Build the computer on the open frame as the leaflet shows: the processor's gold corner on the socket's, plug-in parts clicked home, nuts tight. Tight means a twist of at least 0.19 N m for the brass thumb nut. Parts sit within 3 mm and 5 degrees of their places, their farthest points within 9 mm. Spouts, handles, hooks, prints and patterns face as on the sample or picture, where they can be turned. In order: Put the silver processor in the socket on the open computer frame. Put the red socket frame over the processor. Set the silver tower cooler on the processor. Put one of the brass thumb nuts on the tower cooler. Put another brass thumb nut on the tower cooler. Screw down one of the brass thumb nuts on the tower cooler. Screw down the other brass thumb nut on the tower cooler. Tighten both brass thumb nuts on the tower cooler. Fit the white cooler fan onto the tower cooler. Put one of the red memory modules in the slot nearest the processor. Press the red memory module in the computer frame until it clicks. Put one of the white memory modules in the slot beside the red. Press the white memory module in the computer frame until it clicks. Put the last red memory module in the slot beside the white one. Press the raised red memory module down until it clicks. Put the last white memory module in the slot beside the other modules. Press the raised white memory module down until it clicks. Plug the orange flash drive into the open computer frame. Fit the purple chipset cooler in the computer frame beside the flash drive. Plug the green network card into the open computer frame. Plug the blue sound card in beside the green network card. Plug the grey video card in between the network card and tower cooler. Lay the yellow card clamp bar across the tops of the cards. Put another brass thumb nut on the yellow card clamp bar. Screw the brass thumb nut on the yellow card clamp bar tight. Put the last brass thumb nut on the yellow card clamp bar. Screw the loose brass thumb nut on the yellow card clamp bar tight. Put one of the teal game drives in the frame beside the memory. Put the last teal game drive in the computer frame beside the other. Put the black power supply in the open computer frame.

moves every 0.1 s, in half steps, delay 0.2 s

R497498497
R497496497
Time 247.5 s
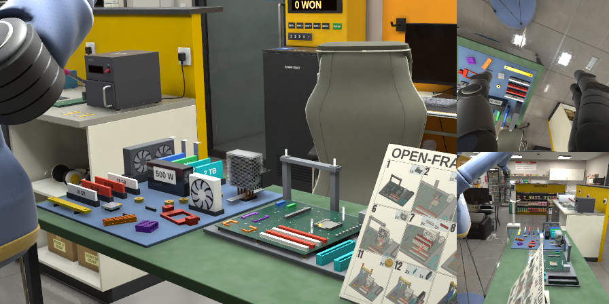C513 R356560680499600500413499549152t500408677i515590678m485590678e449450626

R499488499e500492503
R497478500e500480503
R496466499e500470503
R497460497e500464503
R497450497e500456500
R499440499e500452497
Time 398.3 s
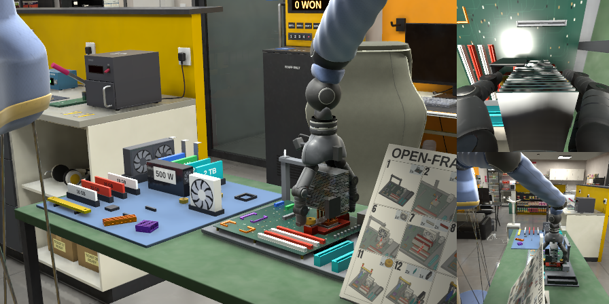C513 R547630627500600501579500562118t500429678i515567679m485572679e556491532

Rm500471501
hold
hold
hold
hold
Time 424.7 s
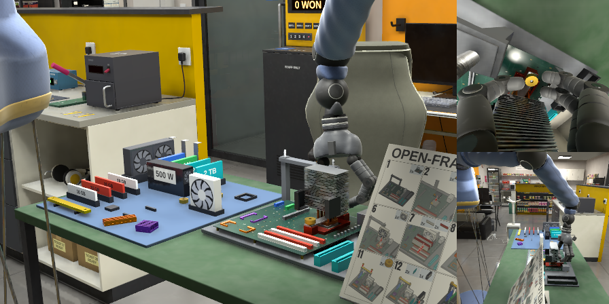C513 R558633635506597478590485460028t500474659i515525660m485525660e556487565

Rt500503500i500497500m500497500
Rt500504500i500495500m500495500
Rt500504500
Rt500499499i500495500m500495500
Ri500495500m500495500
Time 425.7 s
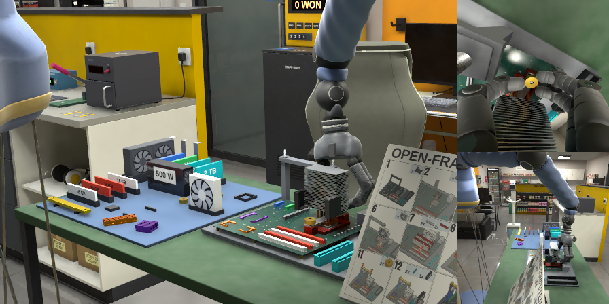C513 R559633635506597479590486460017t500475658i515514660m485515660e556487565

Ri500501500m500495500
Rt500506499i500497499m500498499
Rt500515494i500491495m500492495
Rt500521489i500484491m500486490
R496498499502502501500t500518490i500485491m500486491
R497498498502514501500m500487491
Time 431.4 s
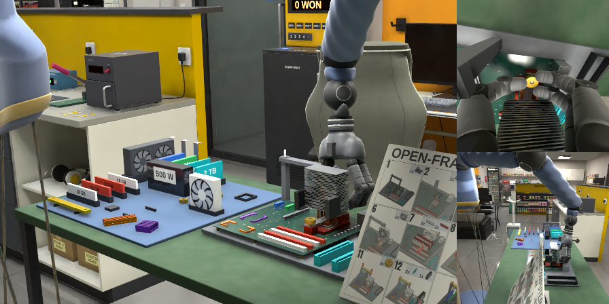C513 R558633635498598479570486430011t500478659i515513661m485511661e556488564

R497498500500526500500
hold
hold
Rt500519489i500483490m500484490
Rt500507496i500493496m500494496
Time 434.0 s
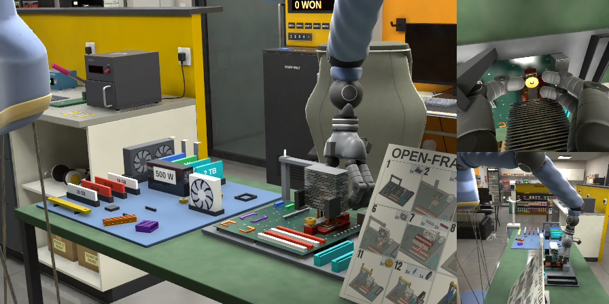C513 R558633635494598480556486418028t500474659i515525661m485524660e557489563

R498490499
R498480499
R497460500
R496440499
R492416507501504498500
R487404518503510500500t500496500i500504500m500504500
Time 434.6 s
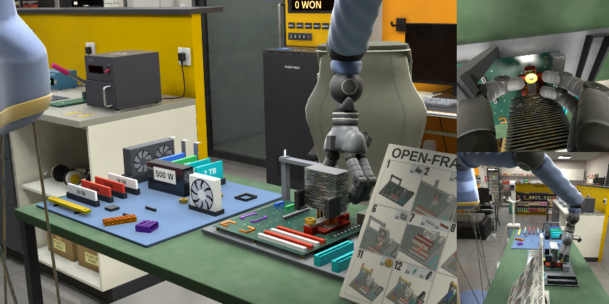C513 R558626635494598480556487418028t500474659i515525661m485524660e557486560

R479406542504526498500t500489502i500512503m500512503e502474504
R472420559504546498500t500486509i500520515m500520516e500476520
R462440579502560497500t500478517i500523516m500523517e498474546
R456462587502568497500t500472514i500525511m500525511e498480556
R453482594504572495500i500517504m500517504e496496559
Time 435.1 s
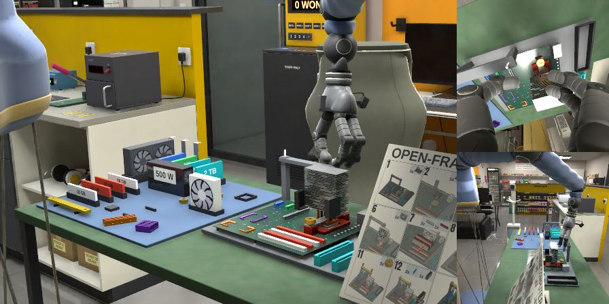C513 R553605648491599486528489405064t500458669i515545674m485545674e557479560

R452494592505574496500e492508551
R453500587504576495500e494514555
R453502584504576495500e493518554
R452504582503576492500m500501500e490518554
R449502579503576492500e490520557
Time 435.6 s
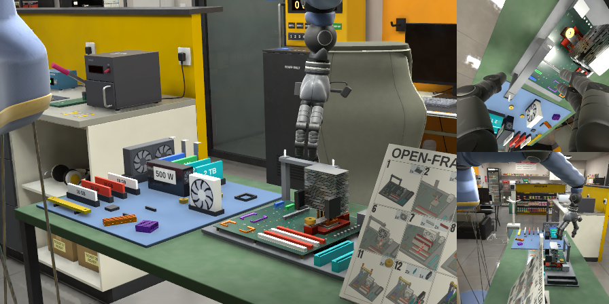C513 R542604670489599494468491406102t500436676i515561678m485561678e556479572

R445498579502576494500e486516559
R439500569501576496500
R427498555499576494500
R418502534499574494500
R410504511499574494500
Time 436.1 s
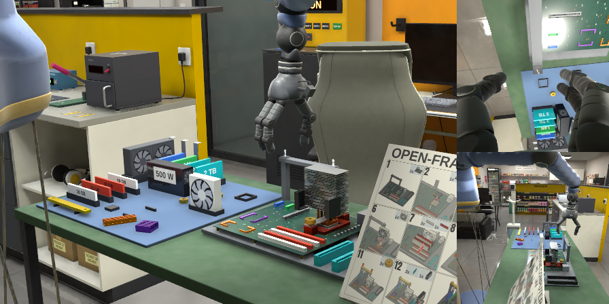C513 R526605691494600501411495454102t500437676i515561678m485562678e552484590

R405508487498576496500e491518526
R404512469495574496500
R404512464495572496500
R405514457496572499500
R403516453497570500500e492526514
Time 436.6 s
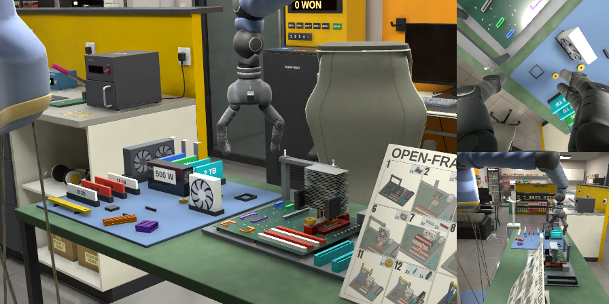C513 R505608690499600502401499513102t500437676i515562678m485562678e550487596

R410514454497562500500e492502521
R416514458497552500500e491494526
R433510466499540502500e493502517
R447508474499528502500e497508508
R470504483499516502500
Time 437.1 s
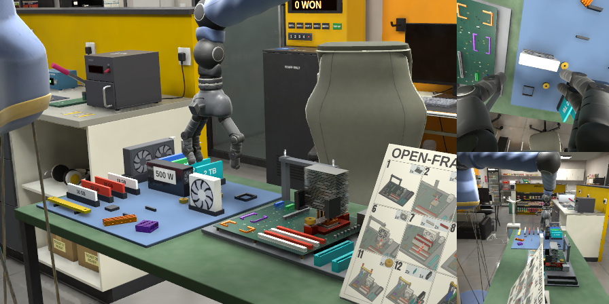C513 R482612679500600500422500563102t500437676i515562678m485562678e547490602

R488500493
hold
hold
R497518498501502498500
R495536496503504500500
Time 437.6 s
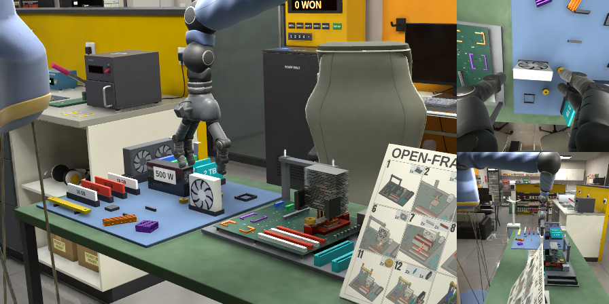C513 R478613676499600499429500571102t500437676i515562678m485562678e546492604

R495540496
R498528499
R498518499
R497512498
hold
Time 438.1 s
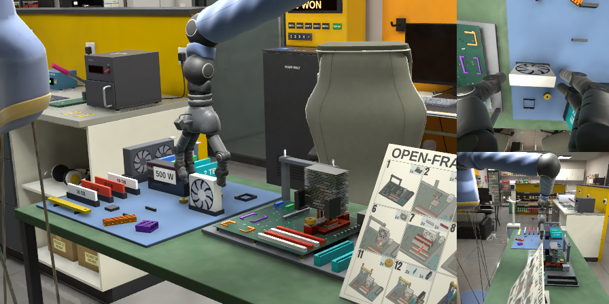C513 R477622676500600500430499572102t500437676i515562678m485562678e546497604

hold
Rt500505500i500495500m500496500
Rt500506500i500494500m500495500
hold
Ri500494500m500495500
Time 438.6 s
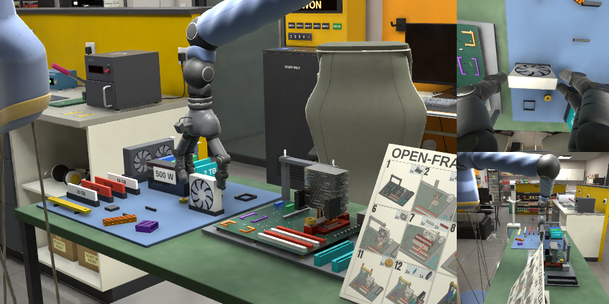C513 R477623676500600501430499572096t500440676i515558678m485559678e546497604

Rm500495500
Rt500502500
Rt500503500m500500499
Rt500511500i500490500m500491500
Rt500525498i500480498m500480498
Rt500532495i500474497m500473497
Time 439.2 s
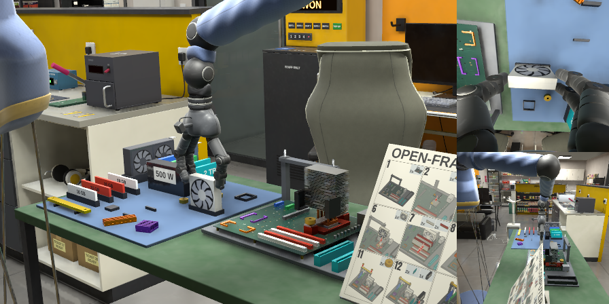C513 R477623676500600501430499572087t500444676i515552678m485555678e546497604

Rt500526497i500481498m500479498
R497492500t500522497i500487498m500480498
R497486500t500515499i500502500m500485499
R497476500t500510500i500506501m500488500
R497468500t500507500i500508501m500490500
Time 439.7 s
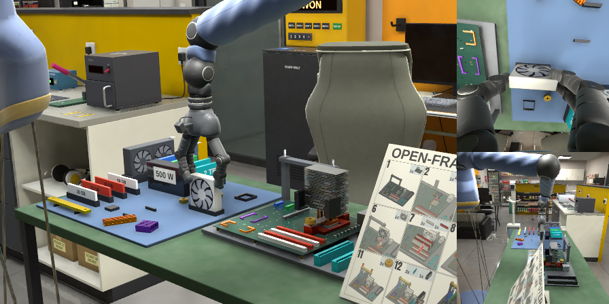C513 R477622676500600500429499571078t500446676i515540677m485554678e546497604

R496462499t500504500i500508501m500491500
R497460498t500503500m500492500
R500472497t500502500i500503500m500493500
Rt500501500
Rt500501500m500494500
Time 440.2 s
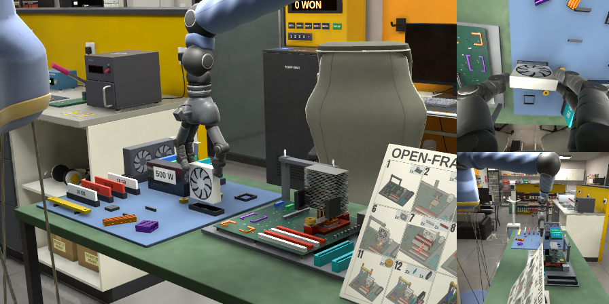C513 R477614676500600501430499572083t500446677i515548678m485556678e547493602

Rt500501500i500502500
R496496499t500502500i500501500m500493500
Rt500505500i500499500m500491500
Rt500508499i500497499m500489499
R496496499t500509499i500496499e500496500
Rt500508500i500498500m500491500e500496500
